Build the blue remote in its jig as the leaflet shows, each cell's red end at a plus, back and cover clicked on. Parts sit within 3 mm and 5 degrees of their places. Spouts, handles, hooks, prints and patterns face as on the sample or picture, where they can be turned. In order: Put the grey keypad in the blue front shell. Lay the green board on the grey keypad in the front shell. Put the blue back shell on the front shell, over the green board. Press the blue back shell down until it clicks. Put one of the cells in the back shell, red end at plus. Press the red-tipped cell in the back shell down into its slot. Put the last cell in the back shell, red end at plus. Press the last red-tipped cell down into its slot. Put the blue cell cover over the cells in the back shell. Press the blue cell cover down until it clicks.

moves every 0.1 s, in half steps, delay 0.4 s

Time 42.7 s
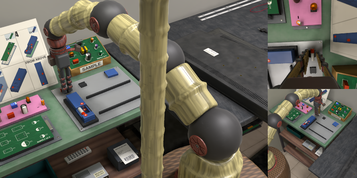C538 R418741555501600499446501584030e479624482

hold
hold
hold
R505482496500502503500
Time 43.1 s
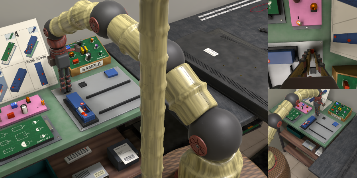C538 R418741555501600499446501584014e479624482

R507466493500506503500
R519444477499526504500
R533434455497548508500
R550444435493572513500
R561470419491590516500
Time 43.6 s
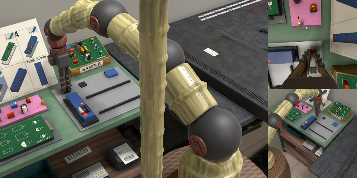C538 R418738554500600500448500585014e480621481

R566492412487598515500
R563496413484598515500
R563498413479598515500
R564498415478594514500
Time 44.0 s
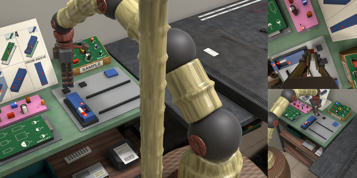C538 R428728542491600499495501600014e489600473

R554498428477580511500
R542498446481560509500
R522502469489534505500
R509508487494512501500
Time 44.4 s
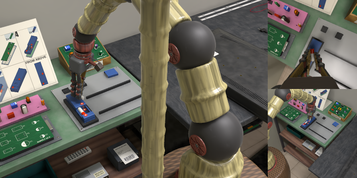C538 R441728523478598498561515577014e500586463

hold
R503500500
hold
hold
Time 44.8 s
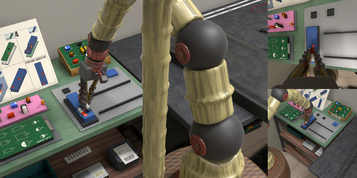C538 R446729515473596497580524554014e504583461

hold
hold
hold
R503502500
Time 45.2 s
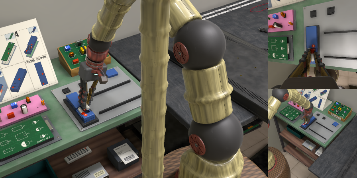C538 R446730516474596496580524555014e504583461

R504508498
R506514495
R505516494
R502514497494500498500
R500510500489500495500
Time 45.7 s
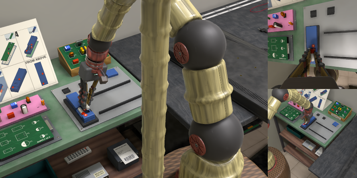C538 R446730516474596496580524555014e504584461

R500508503487500491500
R500506503489500492500
R502500501494500495500
Re487506518
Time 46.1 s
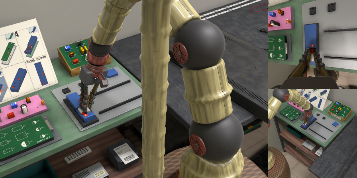C538 R446734515475597493580525554014e502587464

hold
hold
R503496500500500500506
hold
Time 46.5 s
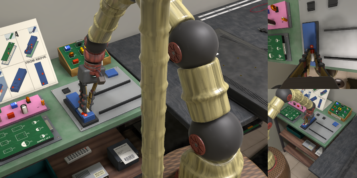C538 R446736516480597487582524553014e500589467

hold
hold
hold
hold
hold
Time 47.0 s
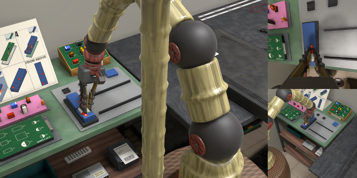C538 R446735516480597487582524552014e500589467

R502496497504500495500
R501492496507500487500
R497484493511500481500
R496480495515500476500
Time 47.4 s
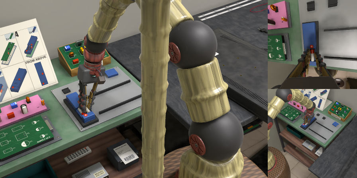C538 R446735516480597487582524552020e500589467

R498482496515498479500
R500486497512500484480
R503490500506500492500
R502490501
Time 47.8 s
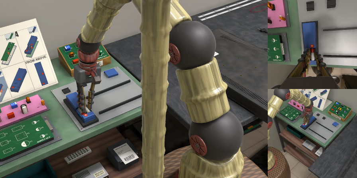C538 R446733515492600494584510554020e496587463

hold
hold
hold
R502498497
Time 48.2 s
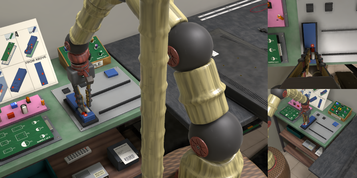C538 R445732515500600499584500554016e494586460

R504502498
R504508498
R503514500
R501520498
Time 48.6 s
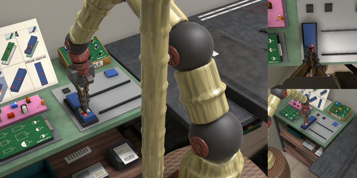C538 R445732515500600499584500554000e494586460

R501524498
R504526498
R504528498
R504532498
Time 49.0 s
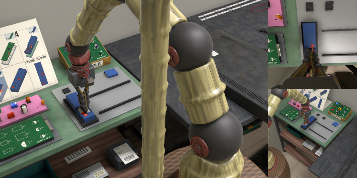C538 R445734515500600499584500554000e493587461

R504534498
hold
hold
R504522498
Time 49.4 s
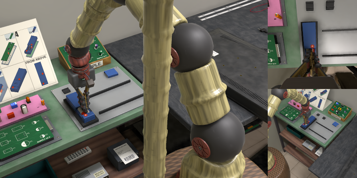C538 R445735515500600500584501555000e492589462

R504506498
R504486498
R505466504502496501540
R514462522502484501540
